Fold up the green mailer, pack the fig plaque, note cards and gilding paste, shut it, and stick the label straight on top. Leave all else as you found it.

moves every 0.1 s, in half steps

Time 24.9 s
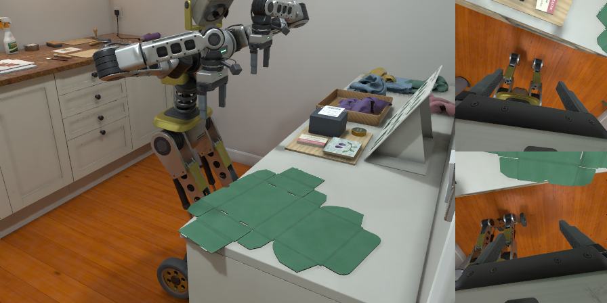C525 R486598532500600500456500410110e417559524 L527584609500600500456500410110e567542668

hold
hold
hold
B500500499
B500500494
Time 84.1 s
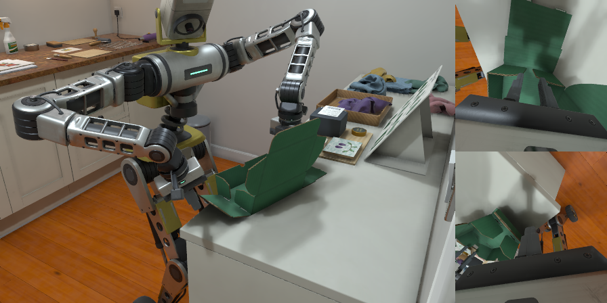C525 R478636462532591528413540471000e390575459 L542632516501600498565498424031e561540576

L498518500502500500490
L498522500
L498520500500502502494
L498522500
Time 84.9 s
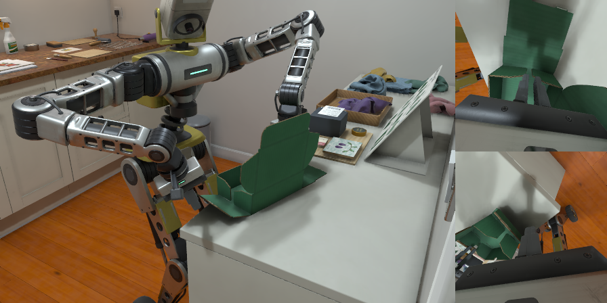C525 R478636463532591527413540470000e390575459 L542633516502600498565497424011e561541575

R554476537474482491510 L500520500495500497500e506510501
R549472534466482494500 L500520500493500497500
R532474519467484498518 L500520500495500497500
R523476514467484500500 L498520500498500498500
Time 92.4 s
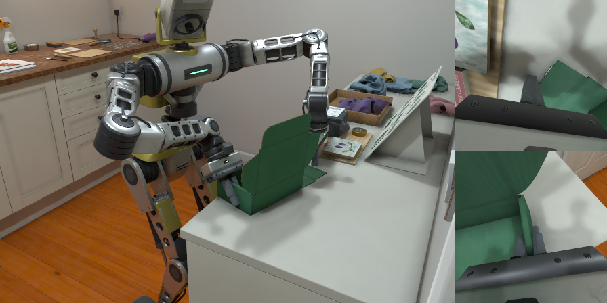C525 R505643477542577452425500434009e436582451 L570646541507600506452508412000e574559601

L478506480
L478502482500500502500
L485496486
L486488488
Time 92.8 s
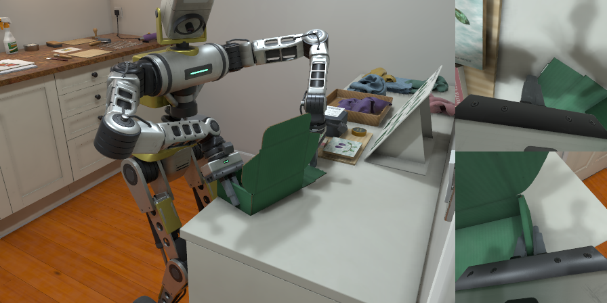C525 R505643477542577452425500434009e436582451 L568646540508599507453510412000e574559599

L485480486
L483476485
L483474483
L480474481490500512500
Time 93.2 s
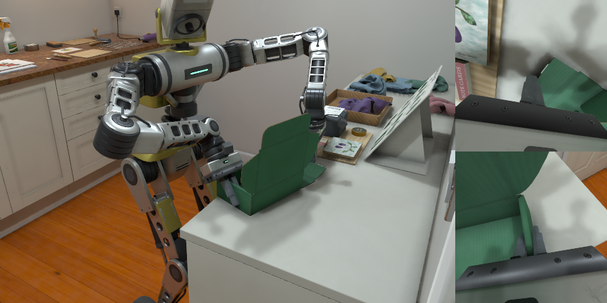C525 R505643477542577452425500434009e436582451 L567642539508599507453510412000e573556599

L480476481483500519500
L478478480476502527500
L476482478473502531500
L472494479470500534500e503522550
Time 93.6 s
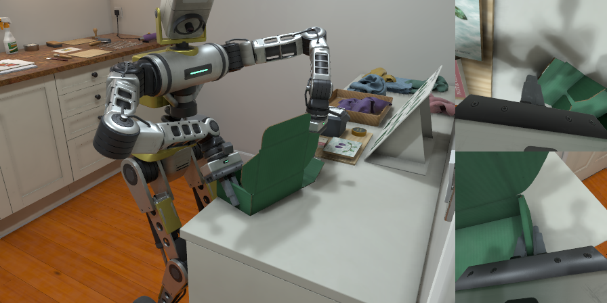C525 R505643477542577452425500434009e436582451 L564636536493600494452491413000e574558608

L470506481468500536500
L474508482472500534500
L481502483474502527500
L482486481478508504500
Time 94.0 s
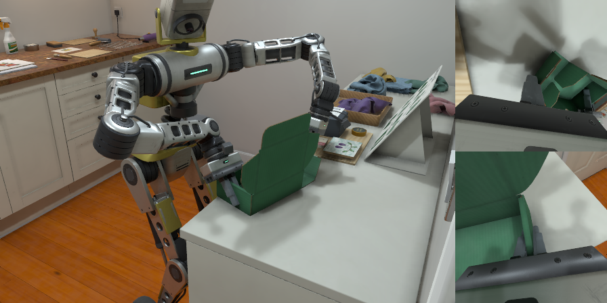C525 R505643477542577452425500434009e436582451 L559636533470592474457463418000e574565616

L484470481482516481510
L482466479490518469500
L484472481494516467513
L484474481496514466500
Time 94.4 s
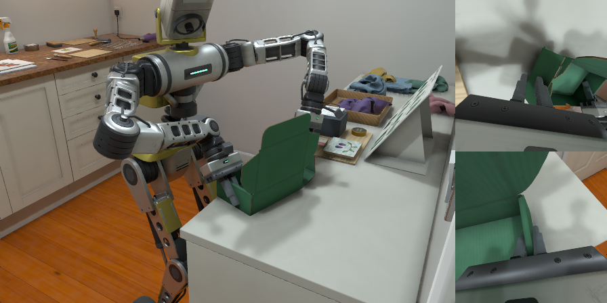C525 R505643477542577452425500434009e436582451 L555630529484593468441465427018e574560616

L486474480498514466511
L488478480503512463500e494456454
L490480479507508460511
L490480477507506458500
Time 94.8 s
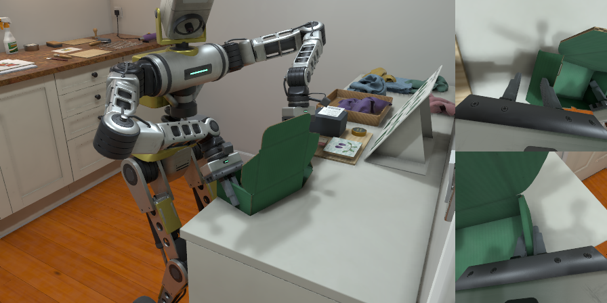C525 R505643477542577452425500434009e436582451 L552625526508595470428484432039e572552606

L489480476505504460510
L478488469501502473500
L469498463495500487500
L475514466492500491500
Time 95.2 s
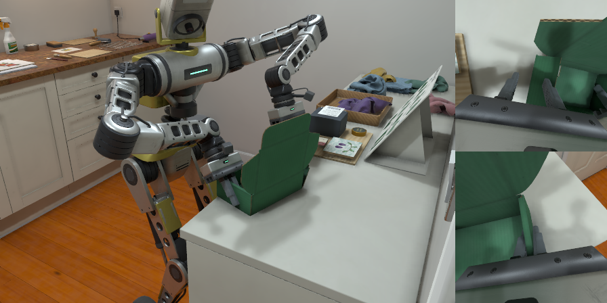C525 R505643477542577452425500434009e436582451 L547622520527591470425500434049e569546593

L487526472488500490500
L494534477483500485500
L496536478481500483500
L492536479480500481500
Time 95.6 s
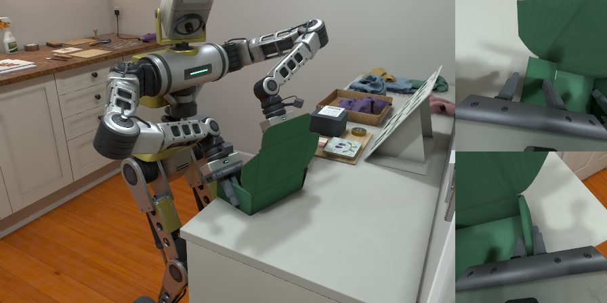C525 R505643477542577452425500434009e436582451 L545628514536584460425500434049e568550585

L492534479482500481495
L490532481493502485500
L494534487506500487488
L503538493512498490500
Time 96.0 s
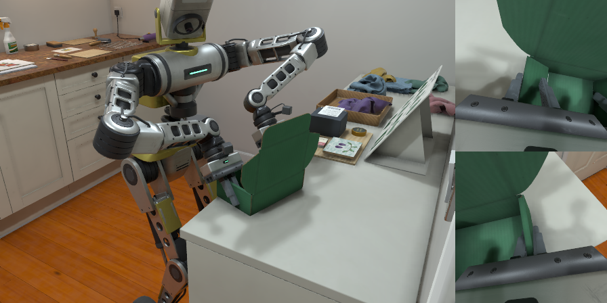C525 R505643477542577452425500434009e436582451 L542632510546575453425504434035e566554575

L507544503513500494490
L513530504
L510524508504500497494e502506498
L514526510e499506496
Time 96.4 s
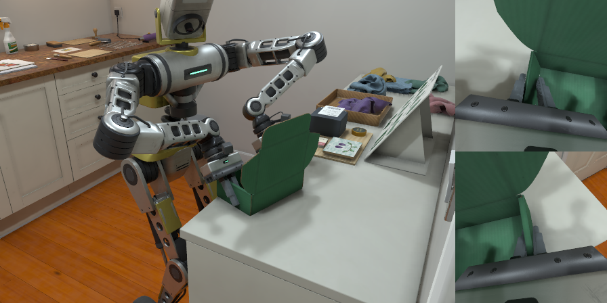C525 R505643477542577452425500434009e436582451 L544638511548575456425509434022e565557572

L516528509
L514528508506498499500
L511528506
L509528504
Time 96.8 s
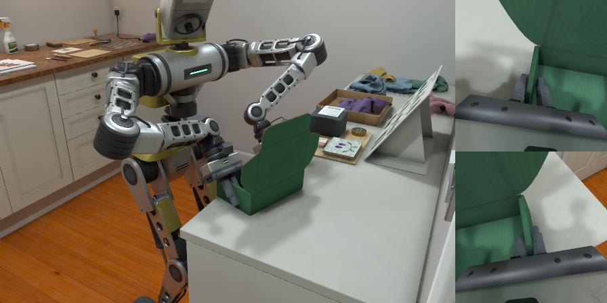C525 R505643477542577452425500434009e436582451 L545642512548576456425510434020e565559571

L509528504504500499497
L511528504505500495500
L513524506506500491500
L513522506508500490500
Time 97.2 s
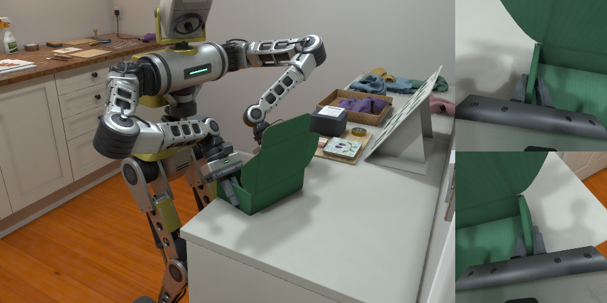C525 R505643477542577452425500434009e436582451 L545643512550576459426514434019e564559570

L514520508508500488500
L516520507508500488500
L516520507508498488500
L516520507504498489500
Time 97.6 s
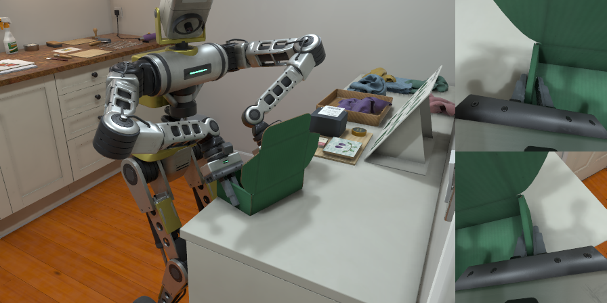C525 R505643477542577452425500434009e436582451 L545643512553576462426520436020e563559568

L513522506501498494500
L508524501492498503500
L501524496484498513500
L499516494483500515500
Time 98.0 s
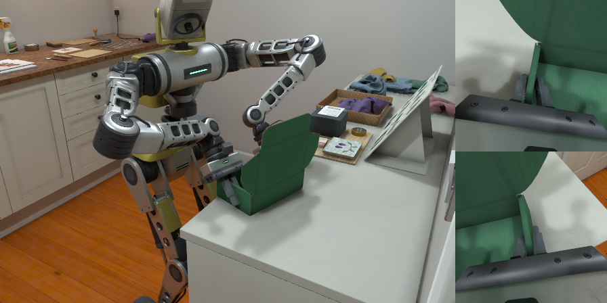C525 R505643477542577452425500434009e436582451 L545643512550577460426513434019e565560570

L501508494486502511503
L503504495
hold
hold
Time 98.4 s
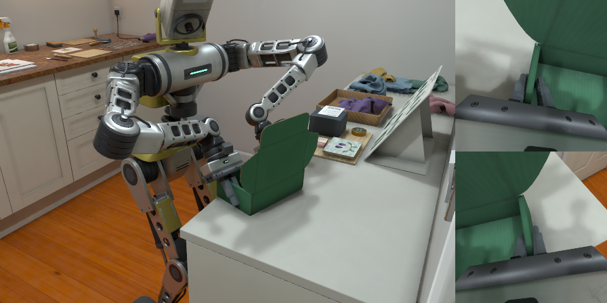C525 R505643477542577452425500434009e436582451 L544643511545577455425505434022e566560573

L506508499498500498500
hold
hold
hold
R502510500498500498517 L504514501494500503497
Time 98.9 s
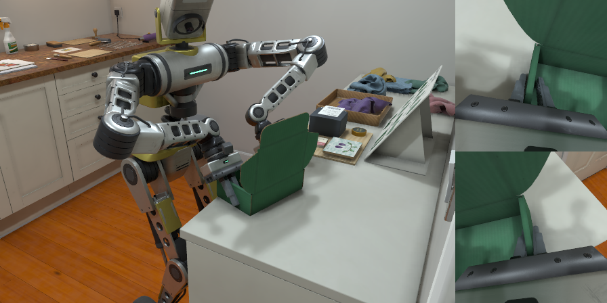C525 R505643477542577452425500434009e436582451 L544643511545577455425505434022e566560573

R501498504500498500500 L502518502493500507478
R487460519505498503500 L505518503495500505500
R473424529510502508500
R464416525521510512500
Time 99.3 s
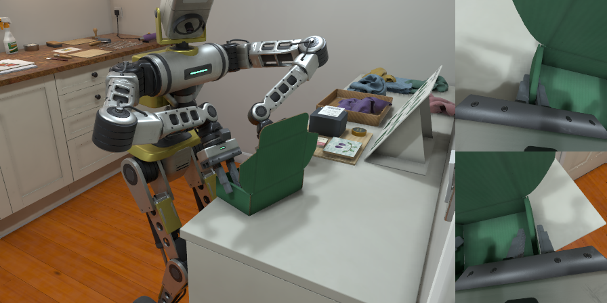C525 R501632482538582457425500434026e436578450 L544643511542577452425500434009e568561576

R466430512535518512500
R475456496540524499500
R485478483542530484496
R487492474544534484500
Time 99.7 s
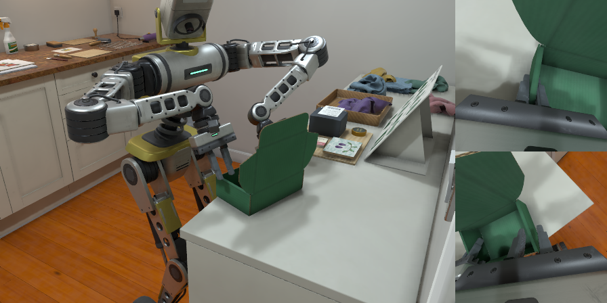C525 R496624480535591476414521453022e422573449 L544643511542577452425500434009e568561576

R489492472546532487496
R489492472549532491500
R489494472550532493500
R489494474548532493500
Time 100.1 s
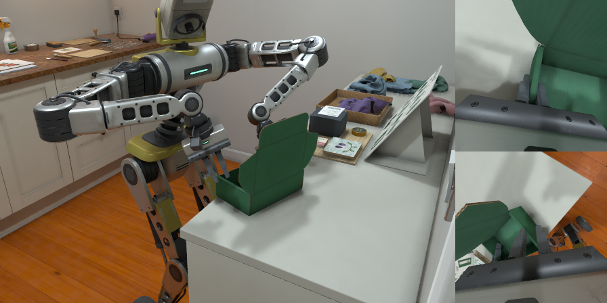C525 R493622475538592501409538486020e405574452 L544643511542577452425500434009e568561576

R489494474547530491497
R489492474547530491500
R489492474547532491500
R489494474548532493500
